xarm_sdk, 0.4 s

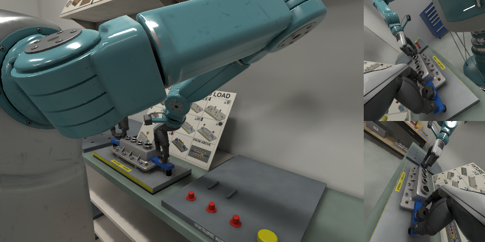R 422 -98 80, -1 -1 -100, 60 80 -1, 29, tips 15 16 124, 15 77 126, 7 44 74. L 478 151 84, 0 1 -100, 12 99 1, 29, tips 16 -16 125, 16 -77 125, 6 -43 74. Base. Camera -76 -456 355, 84 49 -25, 51 -86 4
right.set_servo_cartesian([421.5, -98.1, 80.2, -179.2, -0.1, 143.1])
right.set_gripper_position(258)
right.move_thumb(14.7, 16.5, 124.1)
right.move_index(14.8, 77.4, 125.5)
right.move_middle(6.5, 43.8, 74.0)
left.set_servo_cartesian([478.2, 151.4, 84.5, 179.7, 0.0, 173.1])
left.set_gripper_position(258)
left.move_thumb(15.5, -15.9, 124.6)
left.move_index(15.5, -76.8, 125.4)
left.move_middle(6.4, -43.3, 73.9)
base.move(0.0, 0.0, 0.0)

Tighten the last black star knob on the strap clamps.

right.set_servo_cartesian([425.8, -97.7, 81.9, -179.7, -0.1, 158.3])
right.move_thumb(14.8, 16.3, 124.1)
right.move_index(14.9, 76.8, 125.5)
right.move_middle(6.5, 43.0, 73.4)
left.set_servo_cartesian([477.6, 151.7, 84.7, 180.2, 0.2, 188.0])
left.set_gripper_position(259)
left.move_thumb(15.4, -15.9, 124.6)
left.move_index(15.5, -76.9, 125.4)
left.move_middle(6.5, -43.1, 73.9)
base.move(0.0, 0.1, 0.0)
